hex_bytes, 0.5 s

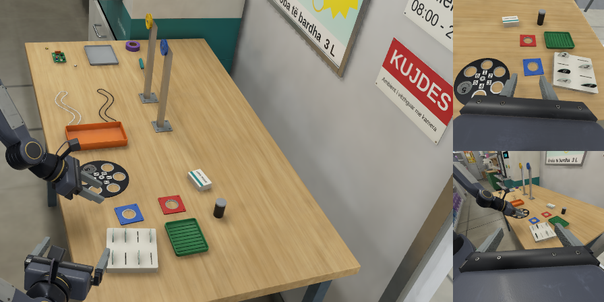R -149 864 720, 11 27 96, 99 -2 -11, 110. L -163 1027 1059, 75 62 22, 27 1 -96, 47. Camera 1109, 11 61 78, 98 -18 0

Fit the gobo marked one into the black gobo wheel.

7FE8017FB7FF800800000816D5F84F72B71C8C292D
